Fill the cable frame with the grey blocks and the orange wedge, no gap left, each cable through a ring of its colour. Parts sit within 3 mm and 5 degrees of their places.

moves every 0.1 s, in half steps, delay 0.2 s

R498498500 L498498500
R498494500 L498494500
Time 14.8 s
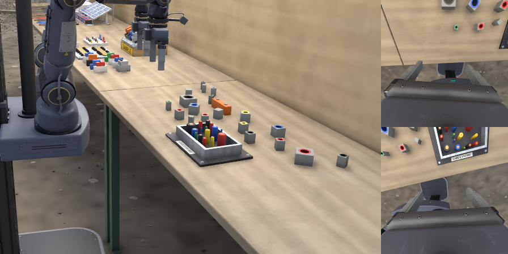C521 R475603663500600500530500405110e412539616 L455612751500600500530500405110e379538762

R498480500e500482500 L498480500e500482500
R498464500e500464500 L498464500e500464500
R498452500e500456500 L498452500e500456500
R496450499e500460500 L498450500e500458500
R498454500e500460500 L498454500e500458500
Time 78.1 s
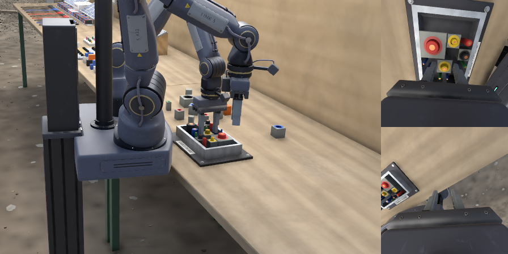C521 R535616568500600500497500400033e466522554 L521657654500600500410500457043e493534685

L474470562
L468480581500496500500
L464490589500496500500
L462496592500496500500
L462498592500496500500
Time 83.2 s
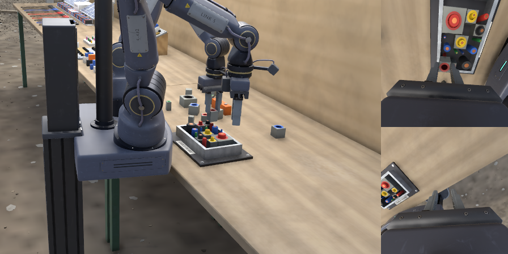C521 R535616568500600500497500400033e466522554 L525645672500600501410500457028e480529701

hold
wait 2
L498502502
L498506502
L498508502
L498508502
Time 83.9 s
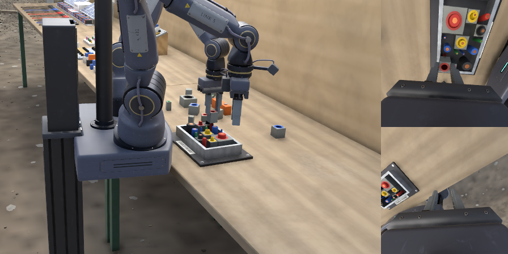C521 R535616568500600500497500400033e466522554 L525646672500600501410500457028e481530701

L498508502e505500493
L498510502
L498510500
L498510500
L498510502
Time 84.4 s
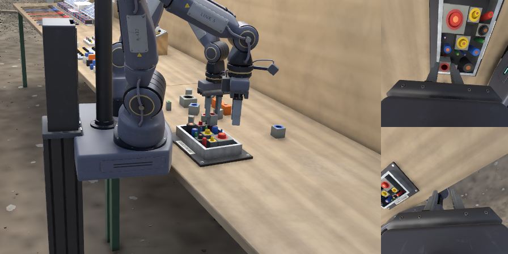C521 R535616568500600500497500400033e466522554 L525649672500600500410500457028e484531700

L498510502
L498508502
L498508500
L498510500
L498510502
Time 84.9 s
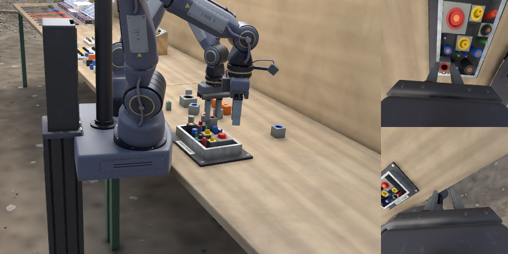C521 R535616568500600500497500400033e466522554 L525652672500600500410500457028e485531699

L498510502
L498510502
L498510502
L498510502
L498510502
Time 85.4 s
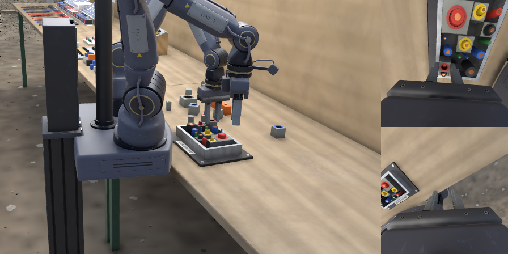C521 R535616568500600500497500400033e466522554 L525655672500600500410500457028e488533698

L498510502
L498508502
L498508502
L498508502500500500510
L498506502500500500505
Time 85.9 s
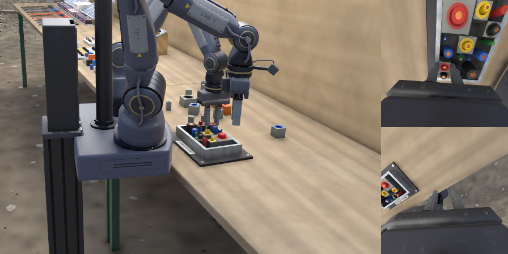C521 R535616568500600500497500400033e466522554 L525658672500600500410500457028e491534697

hold
L498500502
hold
hold
hold
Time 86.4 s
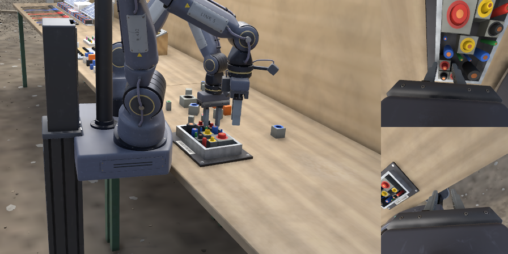C521 R535616568500600500497500400033e466522554 L525659672500600500410500457033e491535697

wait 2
L498486500
L499470504
L500462520500496500500
L501460545500492500504
L502470576500490500500
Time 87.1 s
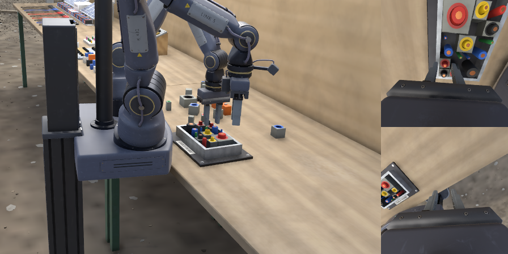C521 R535616568500600500497500400033e466522554 L525655673500600500410500457033e489533698

L503482598500486500500
L504492605500484500500
L503498609500484500500
L504500605500486500500
L504498607500486498500
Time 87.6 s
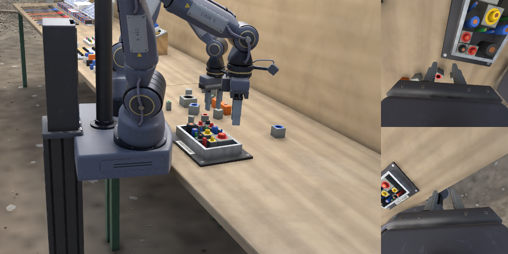C521 R535616568500600500497500400033e466522554 L527650696500600500416500446037e478531709

L504498607500484498500
L504498605500484500500
L506500607502486500500
L504500605502486500500
L504498605500484500500
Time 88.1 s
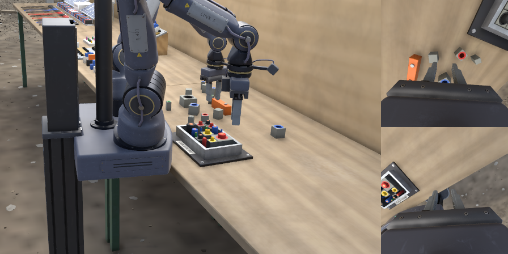C521 R535616568500600500497500400033e466522554 L528650725500600499425500434037e474534719

L504498605500484500500
L505500609500484500500
L504500607502486498500
L504498607502484498500
L504498605500484500500
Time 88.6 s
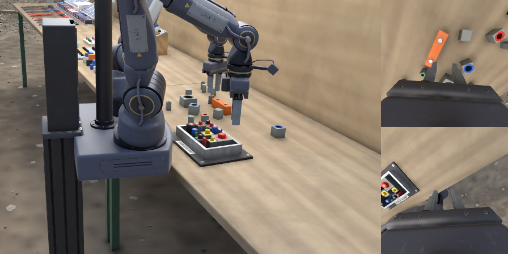C521 R535616568500600500497500400033e466522554 L530650755500600499435499424037e475541728

L506498605500486500500
L506500605502486500500
L506500605502484498500
L504502603500484498500
L504510595500486500500
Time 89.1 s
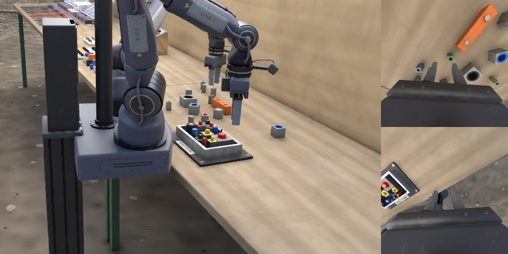C521 R535616568500600500497500400033e466522554 L532650787500600500448500415037e480557740

L505520578502490500500
L503526556502494498500
R498500498 L501526535
L499520518502498500500
L499512504
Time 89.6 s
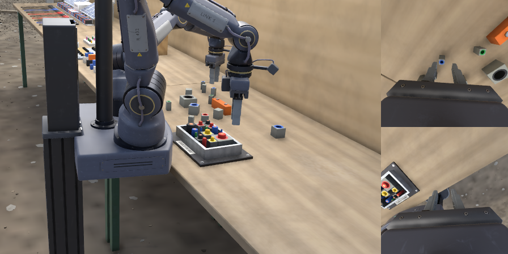C521 R535616568500600500497500400033e466522554 L533656806500600499455499411037e485576747

L500504498
hold
hold
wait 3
L499496496
hold
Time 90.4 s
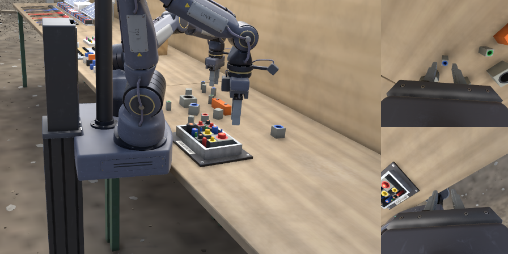C521 R535616568500600500497500400033e466522554 L533658807500600500455500411037e486578748

hold
hold
L498518498
L497534495500502498476
L496528497
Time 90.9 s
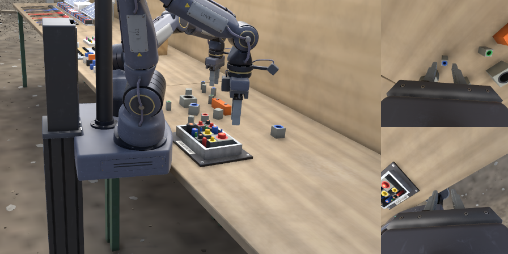C521 R535616568500600500497500400033e466522554 L533658806500600500455500411037e486578748

L498506500
hold
L498498498
L498498498500500500484
hold
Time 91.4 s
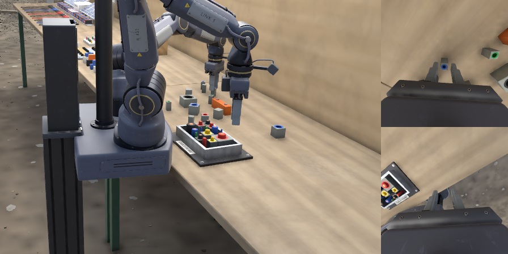C521 R535616568500600500497500400033e466522554 L533663806501600500454500411019e486580748

hold
L498496500500500500491
L498482498
L498466498
L499442496500502500500
L498428487500504500500
